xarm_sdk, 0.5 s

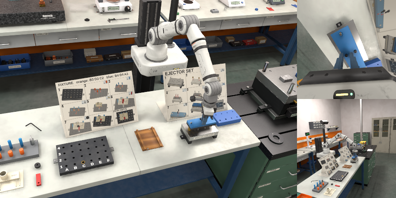R 707 49 119, -1 0 -100, -94 35 1, 20. Base. Camera 1645 -670 1150, -72 29 -63, 32 95 8
arm.set_servo_cartesian([707.5, 48.9, 118.6, 179.7, -0.1, -110.5])
arm.set_gripper_position(151)
base.move(0.0, 0.0, 0.0)

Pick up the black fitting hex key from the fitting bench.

arm.set_servo_cartesian([707.7, 48.9, 153.0, 179.7, -0.1, -110.5])
base.move(0.1, 0.1, 0.0)
